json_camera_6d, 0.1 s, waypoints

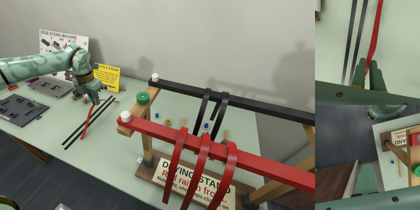R 368 108 145, 1 72 69, -92 -26 28, 0. L -281 -15 632, 1 72 70, 92 26 -28, 10. Base. Head 22 43. Camera 1339, 0 -73 -69
{"right": {"position": [0.368, 0.108, 0.145], "rotation": [-0.382, 0.642, -0.664, -0.924, -0.257, 0.284], "gripper": 0.000}, "left": {"position": [-0.281, -0.015, 0.632], "rotation": [0.383, -0.644, 0.663, 0.924, 0.262, -0.279], "gripper": 0.010}, "base": [0.000, 0.000, 0.000], "head": [0.381, 0.757]}

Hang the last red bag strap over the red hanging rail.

{"right": {"position": [0.368, 0.108, 0.144], "rotation": [-0.382, 0.646, -0.661, -0.924, -0.263, 0.277], "gripper": 0.000}, "left": {"position": [-0.271, -0.046, 0.590], "rotation": [0.380, -0.639, 0.669, 0.925, 0.261, -0.275], "gripper": 0.000}, "base": [0.000, 0.000, 0.000], "head": [0.381, 0.757]}
